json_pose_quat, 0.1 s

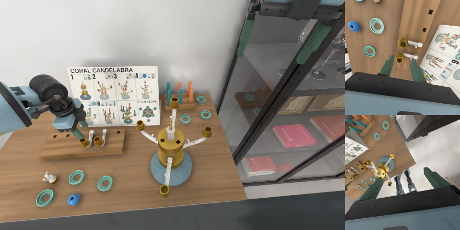R 430 -240 502, 0 -1 -100, -33 -94 1, 110. L 510 312 172, 5 0 -100, 100 -1 5, 44. Base. Camera 133 -6 664, 65 -5 -75, -8 -100 0
{"right": {"position": [0.430, -0.240, 0.502], "rotation": [0.004, 0.986, -0.167, 0.000], "gripper": 0.110}, "left": {"position": [0.510, 0.312, 0.172], "rotation": [0.017, 0.711, 0.702, 0.016], "gripper": 0.044}, "base": [0.000, 0.000, 0.000]}

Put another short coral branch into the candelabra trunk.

{"left": {"position": [0.509, 0.338, 0.151], "rotation": [0.016, 0.707, 0.707, 0.021]}}
